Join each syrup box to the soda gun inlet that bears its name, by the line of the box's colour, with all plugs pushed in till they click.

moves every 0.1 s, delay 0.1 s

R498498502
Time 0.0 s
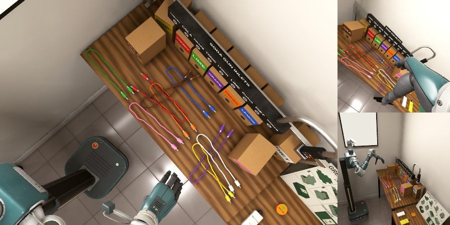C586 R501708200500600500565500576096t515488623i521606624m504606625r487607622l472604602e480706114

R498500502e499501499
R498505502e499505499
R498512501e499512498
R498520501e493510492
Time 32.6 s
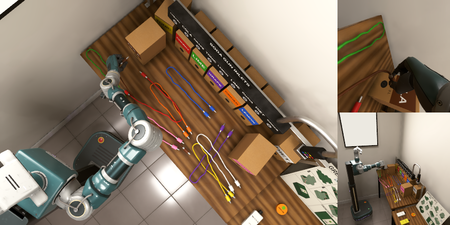C586 R452813335555570546435500576003t514535623i516560625m507544563r489543556l478542551e487732242

R499507505e502521500
Re503512498
Rt507532484
Re503508498
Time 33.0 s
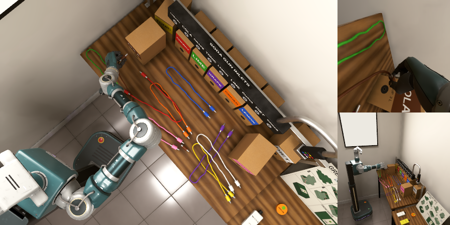C586 R451816339555570546436500577003t514535623i516560625m507544563r489543556l478542551e487741243

hold
hold
hold
hold
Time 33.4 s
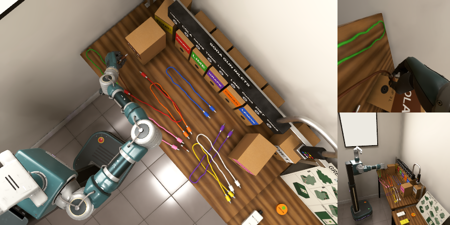C586 R451816339555570546436500577003t514535623i516560625m507544563r489543556l478542551e488742242

R504505499499500501500
R511511499498500502500
R517516499497500504500
R518516500497500504500
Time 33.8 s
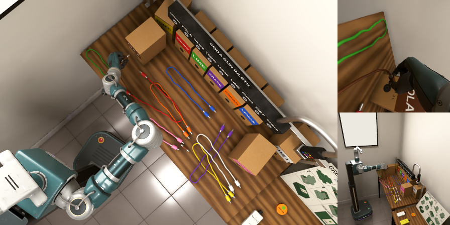C586 R454819338554572545436500577003t514535623i516560625m507544563r489543556l478542551e489743241

R516514502498500503500
R512510504499500502500
R507505506
R505501506
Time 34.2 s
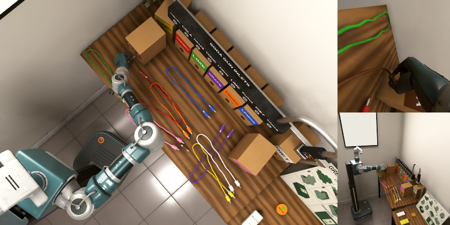C586 R461824340550575543436500577003t515535623i516560625m507544563r489543556l478542551e490746240

R504499504
R505498502e499494504
R505498503e498494502
R506499504
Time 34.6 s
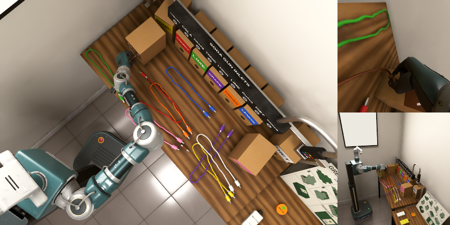C586 R462824341550575543435499576003t516535624i516560625m507544563r489543556l478542551e489744241

R507501505
R506501505
hold
R505499503
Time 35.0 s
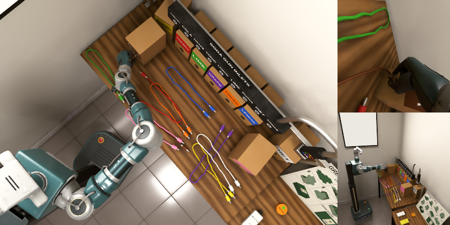C586 R463824342550575543435499576003t517534624i516560624m507544563r489543556l478542551e489745241

R506499502
hold
hold
R502499500500501499500t503525489i505476489
R498500498t501509497i502491497
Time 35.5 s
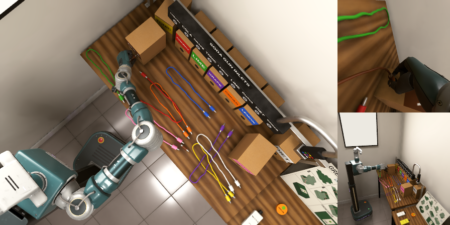C586 R463824342549575543435499576003t517534624i516560624m507544563r489543556l478542551e489744241

R497500498t500499500i500501500
R496500496t500499500
R491500492t501499500i500502500
R486500489t501499500i500502500
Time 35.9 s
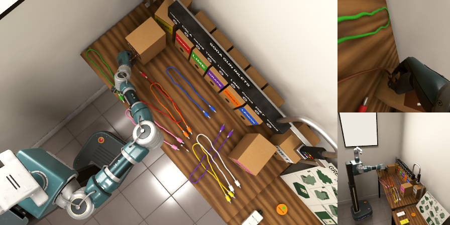C586 R463825341550575543436500576007t516532624i516563625m507544563r489543556l478542551e490745240

R487500491t501498500i500502500
hold
Rt499496500m500499505r500498503l500500502
Rt498497500m500499507r500498506l501498505
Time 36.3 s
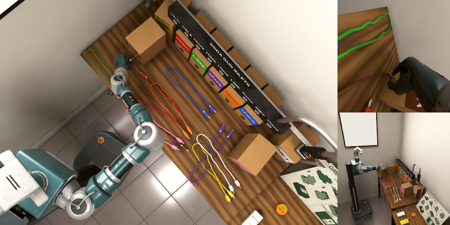C586 R459825338550575543436500576009t517530624i516565625m507544563r489543556l478542551e490746240

Ri499501500m500499508r501498506l500499503
Rr500500503l501498505
Rm500501503r500500502l501499504
Rm500500502r500500502
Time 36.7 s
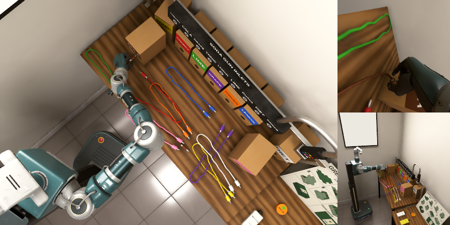C586 R459825338550575543436500576012t516527624i515566625m507543571r490540562l478540555e490746240

Rm500500502r500500502
Rr500500502l500500501
Rr500500502
Rt499503500i500497500
R499499498r500500501
R500499498t500503500i501496500
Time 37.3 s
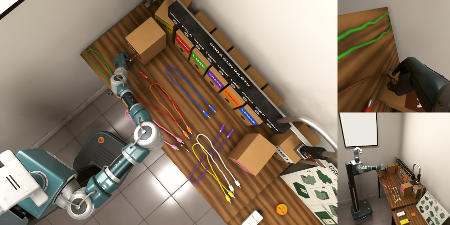C586 R459825338550575543435500576010t515529624i515565625m507543574r490540566l479539559e490746240

Rt500503500i500496500
Rt500503500
Ri500496500
R501499501t500503500i501496500
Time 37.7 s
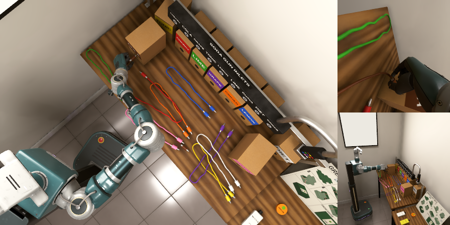C586 R459824338550575543436500576004t515533624i516560625m507543574r490540566l479539559e490745240

R506498505t500503500
R511498508t500503500i500501500
R514498510t500506498i500494498
R517498512m500500499r500500499l500500499
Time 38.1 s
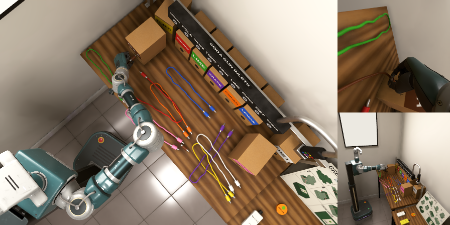C586 R462824340550575543435500576004t517533625i516561626m507543574r490540566l479539559e490745240

R513500511t498507498i502489497m500500498r500500498l500500498
R513499508t499508498i502488497r500500497
R514499506t499510497i502487496m500500498l501500498
R515498505
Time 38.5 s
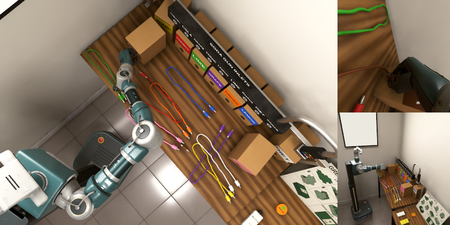C586 R465824343550576543435500576004t516532624i516560626m507543572r490540563l479539557e489744241

R517497507t499513496i502486495m500500498r500501499
R517497507t498514496i502485495r500501499l500501499
R515498507t500515495i502484494m500500498r500501499e500503500
R509499504t501517495i502483494r500500499e501505499
